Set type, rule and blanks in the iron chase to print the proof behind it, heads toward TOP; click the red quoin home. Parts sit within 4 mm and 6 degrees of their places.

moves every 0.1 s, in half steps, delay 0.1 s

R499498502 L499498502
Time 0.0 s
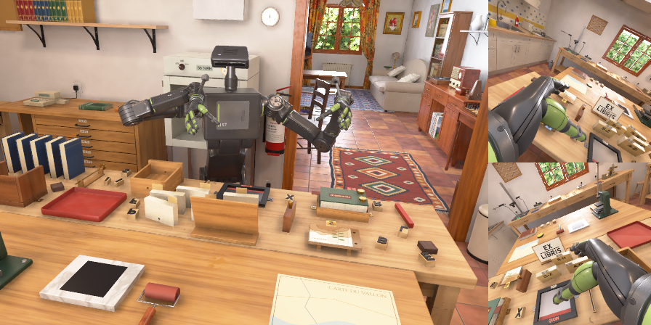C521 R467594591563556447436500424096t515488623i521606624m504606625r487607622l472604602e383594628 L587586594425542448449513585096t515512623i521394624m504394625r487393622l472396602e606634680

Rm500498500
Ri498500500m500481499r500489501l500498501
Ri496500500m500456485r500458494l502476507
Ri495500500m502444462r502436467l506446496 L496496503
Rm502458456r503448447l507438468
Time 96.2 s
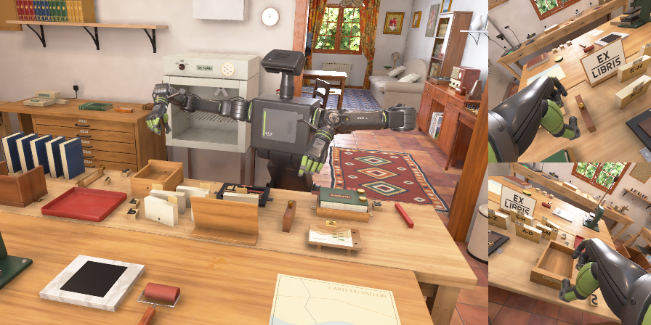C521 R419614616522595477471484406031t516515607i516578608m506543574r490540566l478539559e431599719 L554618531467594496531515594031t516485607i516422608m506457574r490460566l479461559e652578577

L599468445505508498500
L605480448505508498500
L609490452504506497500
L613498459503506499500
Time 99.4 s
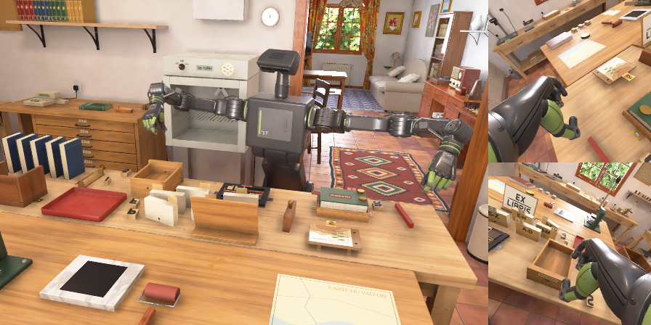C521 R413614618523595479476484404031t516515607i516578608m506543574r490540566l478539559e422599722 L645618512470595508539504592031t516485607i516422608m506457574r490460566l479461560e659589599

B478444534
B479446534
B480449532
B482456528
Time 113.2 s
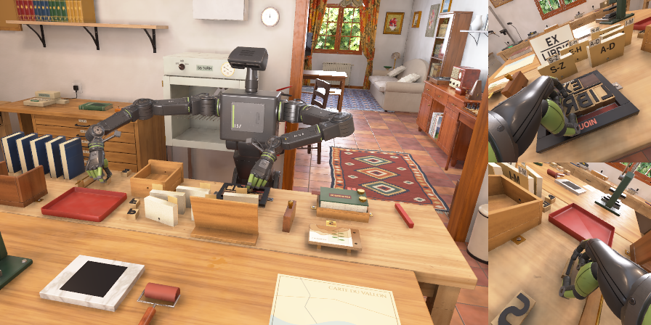C521 R362661597530595497503496400023t517520607i517573607m506543567r490540560l479540554e381601687 L508656578462592489520520596024t517480606i517427608m506455562r490457556l478458551e606594612

Rm500500497r500501498l500501498
R504496502
hold
R504496502m500501499r500501498l500501499
hold
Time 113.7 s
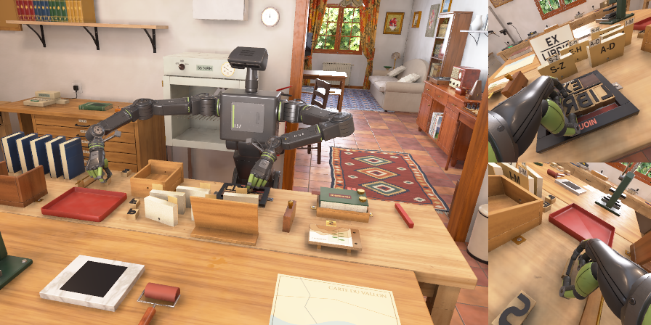C521 R362661597530595497503496400023t516520607i517573607m506544564r490541557l478541552e381601687 L508656578462592489520520596024t517480606i517427608m506455562r490457556l478458551e606594612

hold
Ri501493499m500501499r499502499l500501499
R504488502 Lt500497499i500503499
R509474500 Lt501500500i500501500
R521458499 Lt500502500i500498500
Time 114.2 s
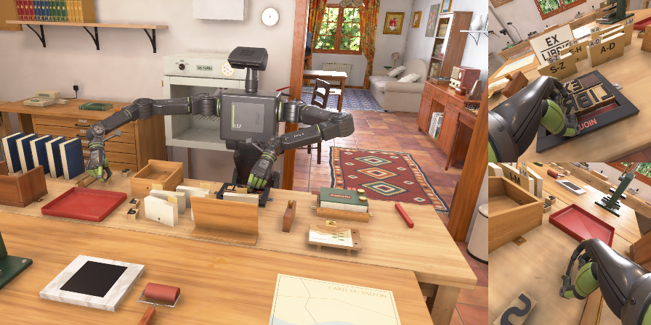C521 R362660597530595497503496400024t516520607i517573608m506545563r490543556l478542551e380600687 L508656578462592489520520596024t517480606i517427608m506455562r490457556l478458551e606594612

R536444499496502500500 L502496501t498504501i500496500
R555428497493504501500 L506490501t498505501i500495500
R571416496491506500500 L513478502t500503501
R582416495492506498500 L530466497499496502500i499498500m500501505r500500503l500500503
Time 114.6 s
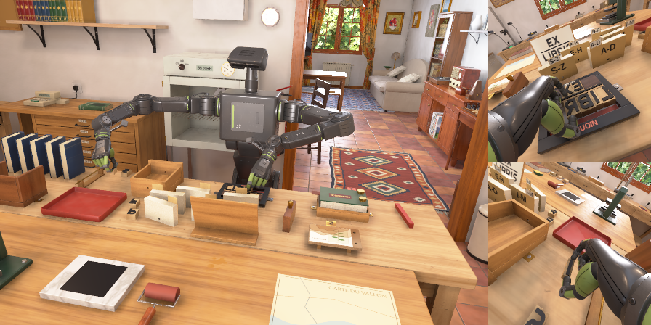C521 R371647596529595492500492400024t516520607i517573608m506545562r490543556l478542551e379597694 L509655578462592489520520596030t515484607i517423608m506455562r490457556l478458551e606593612

R594420494492506498500 L553456490496488503500m500502507r500501504l500501503e539480530
R604436492494506499500 L578450486494480504500m500501508r500502507l501502506e553478543
R615460491494508499500 L597446482494470504500m500500506r500501504l500501504
R621480489495508497500 L607446480495464502500m500500505r500500504l500500503
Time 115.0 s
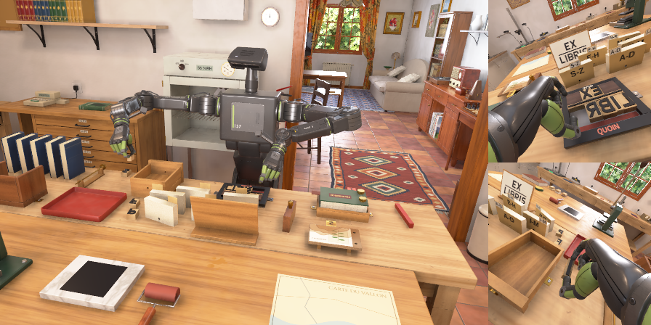C521 R392631593528595485495486401024t516520607i517573608m506545562r490543556l478542551e379594700 L522645575462590481508524597031t517485608i516421608m506456570r490459561l479460556e615589619

R623492488495508497500 L612448478496458503500t499500500r500500502l500500502
R623496488496508498500e504486469 L613452477497454501500r500500502e544494552
R622500490498506499500e506480454 L613466477500452500500r500500502e534496545
R621500489498506499500 L614478475502450501500r500500502l500500501e527504537
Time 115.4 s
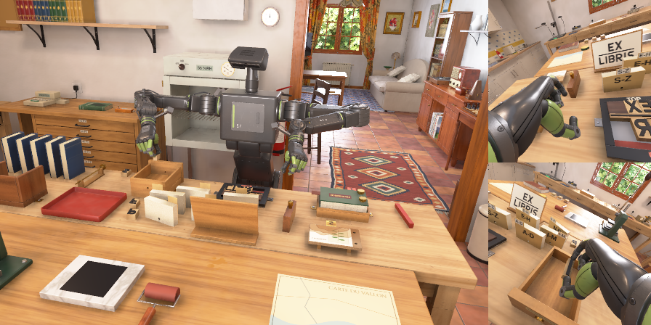C521 R419630590528594480489482402024t516520607i517573608m506545562r490543556l478542551e379592697 L547634569469589467476526593031t516485608i516421608m506457574r490459564l478460558e628588632

R619500488501508498500 L616488476502450501500r500501501e520508532
R620498486501508498500 L613496477504450502500r500501501e517508526
R621500487501506498500 L613500477504450500500l501501501e511508519
R621500489504506497500 L613498477506450501500e508502515
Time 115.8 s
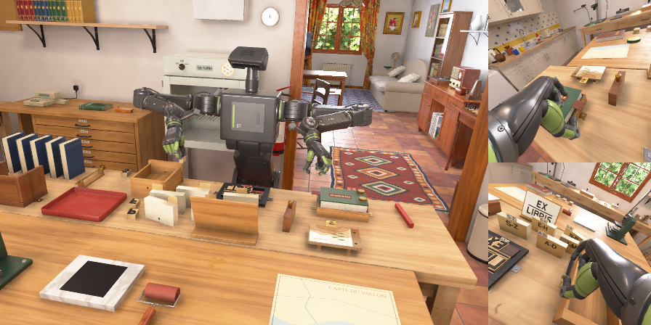C521 R446630587527594478485482403024t516520607i517573608m506545562r490543556l478542551e383587681 L573632563482590460442523578031t516485608i516421608m506457574r490460566l478460559e633590640

R619504488505506498500 L613498477507450503500e507502512
R619510488505504498500 L616496476509450504500e504502506
R619522488505504498500 L619498473511452505500e501496503
R614532488507504499500 L619498473510454507500
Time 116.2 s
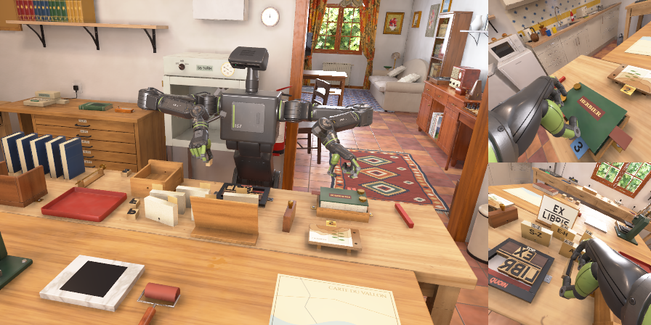C521 R473632584528594480481485403024t516520607i517573608m506545562r490543556l478542551e394583658 L599633556495592462417517552031t516485608i516421608m506457574r490460566l479461560e635591643

R612536489507504499500t501507498i500493498 L619498475509456509500
R609540490508502497500 L619502475509460509500
R604542490508502497500 L617512474506464510500
R596538490508502497500e588524447 L604518477505470509500
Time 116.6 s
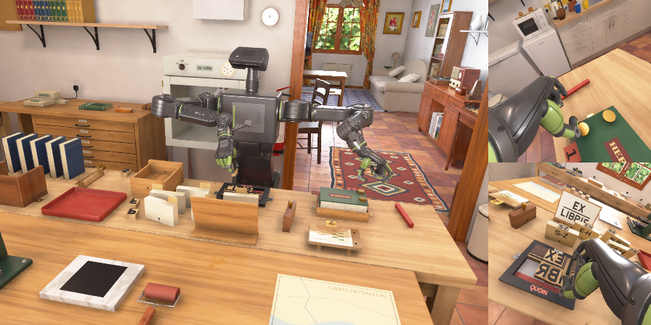C521 R498641581528595485478492403024t517520607i517573608m506545562r490543556l478542551e414586639 L627634550499595468403507524031t516485608i516421608m506457574r490460566l479461560e635590643

R581532492505500498500e579516460 L587522480503478508500
R563524494505500498500 L567520485504484506500
R543516498 L545516493503490504500
R522508500 L524506496499496502500
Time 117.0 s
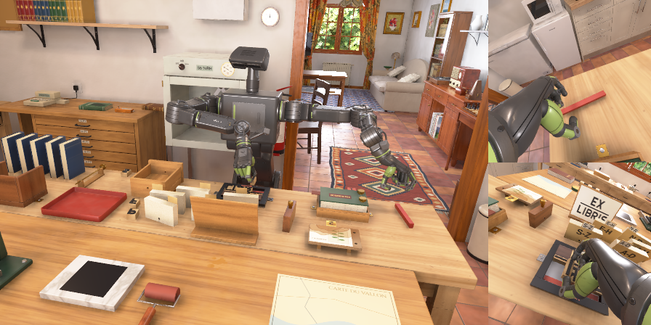C521 R515648579529595490478497403024t517520607i517573608m506545562r490543556l478542551e431591629 L645639546498596471400500508031t516485608i516421608m506457574r490460566l479461560e633591639

R508502502 L509500500
hold
hold
hold
hold
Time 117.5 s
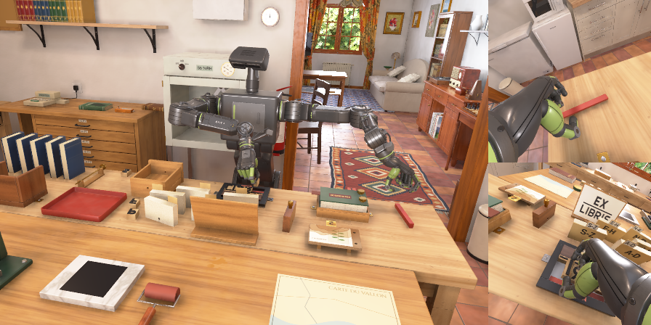C521 R517649579529595490478496403024t517520607i517573608m506545562r490543556l478542551e434592628 L647640545498596471400500507031t516485608i516421608m506457574r490460566l479461560e632591638

hold
R495498502 L496496505
L494496504
hold
hold
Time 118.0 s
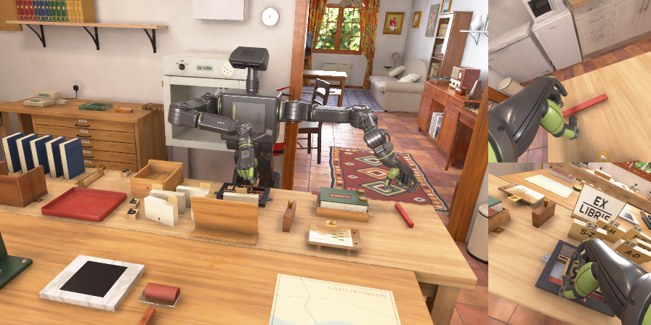C521 R517649579529595490478496403024t517520607i517573608m506545562r490543556l478542551e434592628 L647640545498596471400500507031t516485608i516421608m506457574r490460566l479461560e632591639

hold
R496514503495496502500
R494530504489494504500
R492532503485496504500
R495526502480500504500
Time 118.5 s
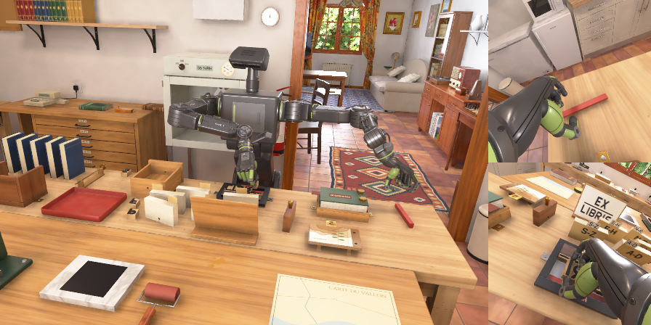C521 R516653579528595487480492402024t517520607i517573608m506545562r490543556l478542551e433594628 L647640545498596471400500507031t516485608i516421608m506457574r490460566l479461560e632591638

R496518500482500505500e509514495
R496508500486500502500e508502497
R493502497491500500500e501500498
R490500493e495504502
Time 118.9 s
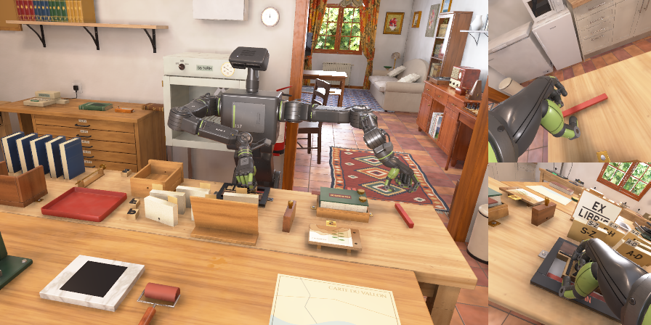C521 R515657578526593475481480404024t517520607i517573608m506545562r490543556l478542551e434597628 L647640545498596471400500507031t516485608i516421608m506457574r490460566l479461560e632591638

hold
R495500497
hold
hold
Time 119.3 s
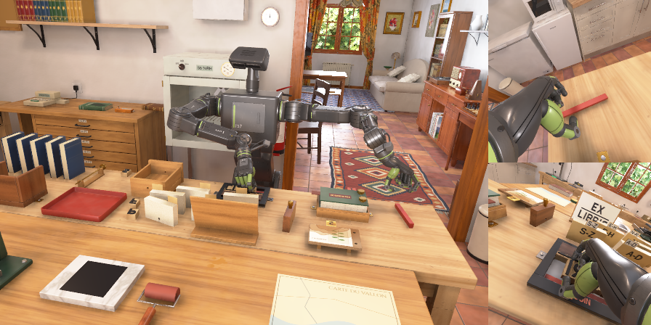C521 R515657577526593474481478404024t517520607i517572608m506545562r490543556l478542551e433598628 L647640545498596471400500507031t516485608i516421608m506457574r490460566l479461560e632591638

Rt500505499i501495499
R497498501t500502500i500498500
Rt500499500i500501500
Rt499497500i499503500
Rt497495501i499505500
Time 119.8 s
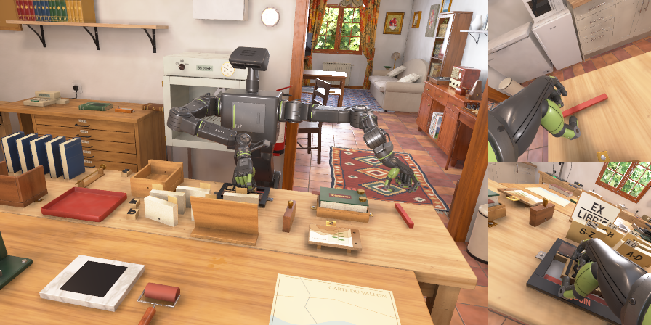C521 R514657576526593474481478404025t518519607i517573608m506545562r490543556l478542551e433598628 L647640545498596471400500507031t516485608i516421608m506457574r490460566l479461560e632591638

hold
Rt498497501i500504500
Ri500501500
Rt499498500
Rt500497500
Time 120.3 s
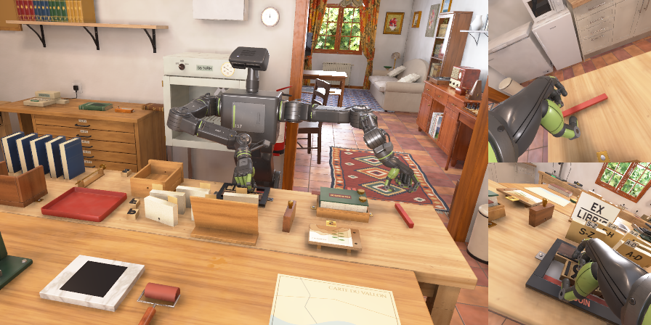C521 R514657576526593474481478404032t516515608i516578608m506545562r490543556l478542551e433598628 L647640545498596471400500507031t516485608i516421608m506457574r490460566l479461560e632591638

R497496505
R493486505t501498500
R485472508
R464460516497500501500t500501499i500501500m500499504r500499504l501498502
R440454523495502502500t500502499m500498507l500499502e447466523
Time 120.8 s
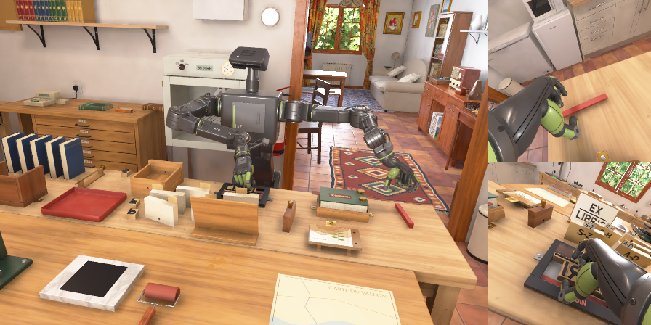C521 R513655577526593474481479404034t517513608i516578608m506545562r490543556l478542551e431596629 L647640545498596471400500507031t516485608i516421608m506457574r490460566l479461560e632591638

R419450530493502501500m500499508r500498507l500499504e432464536
R405446537494502499500m500499507l500499503e415464552
R397446539494502499500t499501500m500500505r500500504l501498505e406470566 Le497492496
R392450539496502500500r500500502l501499504e404474580
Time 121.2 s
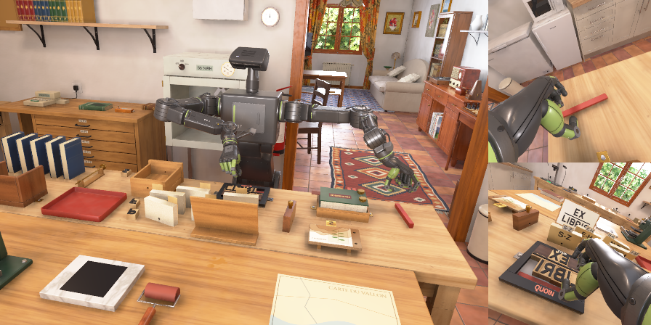C521 R496644583525592469480474406031t517515607i516579608m506543571r490541562l478541555e415588638 L647640545498596471400500507031t516485608i516421608m506457574r490460566l479461560e632591638

R391462539496502500500r500500502l501499504e410486590
R387474541m500500501e412496606
R384484542498502499500r500500501e419504619
R384492542e426512631
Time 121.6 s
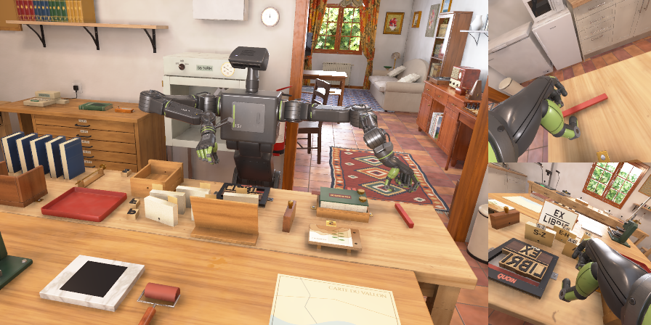C521 R472635591524591466478471407030t516516607i516579608m506543574r490541565l479539559e394585659 L647640545498596471400500507031t516485608i516421608m506457574r490460566l479461560e632590638

R384496540e438520639
R384498540503500499500e455528640
R383498541505500498500r500499501e470530641
R381498541505498498500
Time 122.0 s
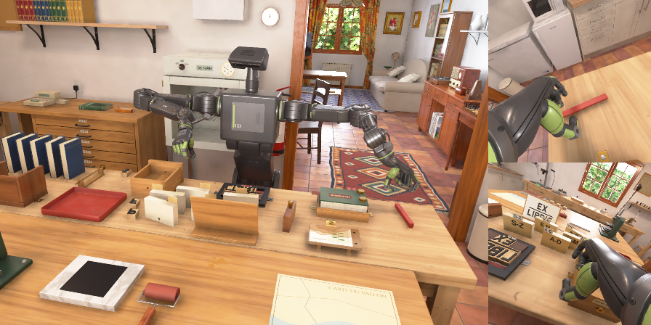C521 R446635600525591467478472407030t516516607i516579608m506543574r490541565l479539560e380589689 L647640545498596471400500507031t516485608i516421608m506457574r490460566l479461560e632590638

R379498540505498498500
R381498541507498499500
R384500540509498500500e513532584
R386506539510498498500e515530561
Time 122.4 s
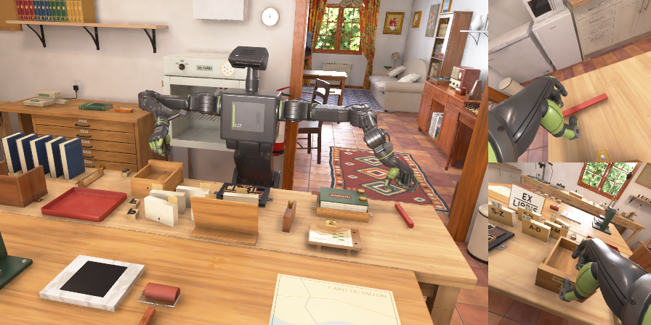C521 R420635609527592471478477405030t516516607i516579608m506543574r490540566l479539560e380597716 L647640545498596471400500507031t516485608i516421608m506457574r490460566l479461560e632590638

R386514539512496499500e512526548
R386524539512496499500
R392536537512496497500
R397540535512496499500
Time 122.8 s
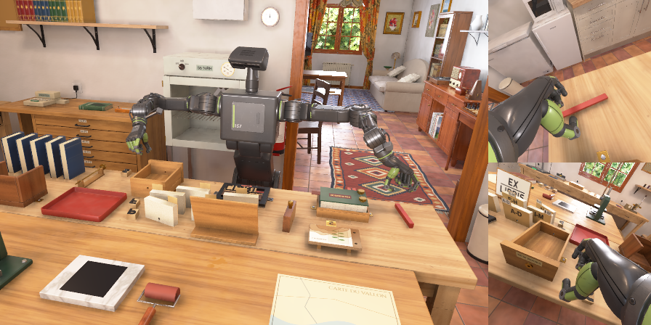C521 R394638618529594480479485403030t516516607i516579608m506543574r490540566l479539560e382602727 L647640545498596471400500507031t516485608i516421608m506457574r490460566l479461560e632590638

R410536530511496501500
R426528525509496500500
R447522519
R465514512504498500500
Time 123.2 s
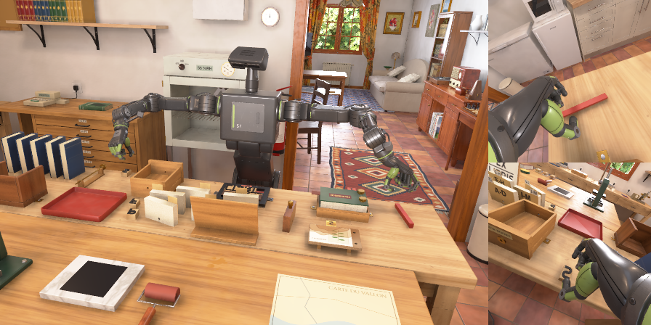C521 R374646625531594488482494402030t516516607i516579608m506543574r490540566l479539560e382602727 L647640545498596471400500507031t516485608i516421608m506457574r490460566l479461560e632590638

R484506506
hold
hold
hold
